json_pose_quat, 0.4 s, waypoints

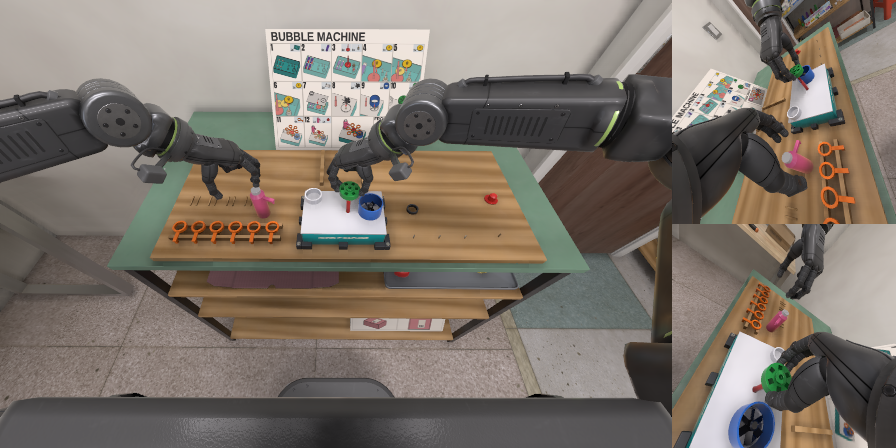R 486 -26 140, 0 0 -100, 35 94 0, 34, tips 13 15 105, 20 62 105, 6 62 105, -9 35 47, -18 35 43. L 469 189 160, 0 -1 -100, -52 86 -1, 57, tips 13 -5 104, 20 -74 105, 5 -74 105, -8 -34 56, -18 -33 50. Base. Head 0 54. Camera 126 1 523, 58 0 -82, 0 -100 0
{"right": {"position": [0.486, -0.026, 0.140], "rotation": [0.002, 0.178, 0.984, 0.001], "gripper": 0.034, "thumb": [0.013, 0.015, 0.105], "index": [0.020, 0.062, 0.105], "middle": [0.006, 0.062, 0.105], "ring": [-0.009, 0.035, 0.047], "little": [-0.018, 0.035, 0.043]}, "left": {"position": [0.469, 0.189, 0.160], "rotation": [0.000, 0.268, -0.963, 0.003], "gripper": 0.057, "thumb": [0.013, -0.005, 0.104], "index": [0.020, -0.074, 0.105], "middle": [0.005, -0.074, 0.105], "ring": [-0.008, -0.034, 0.056], "little": [-0.018, -0.033, 0.050]}, "base": [0.000, 0.000, 0.000], "head": [0.002, 0.951]}

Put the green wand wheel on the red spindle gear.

{"right": {"position": [0.488, -0.025, 0.132], "gripper": 0.020, "thumb": [0.013, 0.030, 0.102], "index": [0.019, 0.055, 0.104], "middle": [0.005, 0.055, 0.103], "ring": [-0.009, 0.036, 0.047], "little": [-0.018, 0.034, 0.043]}, "left": {"position": [0.470, 0.190, 0.160], "rotation": [0.000, 0.264, -0.964, 0.000], "index": [0.020, -0.073, 0.105], "ring": [-0.008, -0.033, 0.055], "little": [-0.017, -0.033, 0.050]}, "base": [0.000, 0.000, 0.001]}
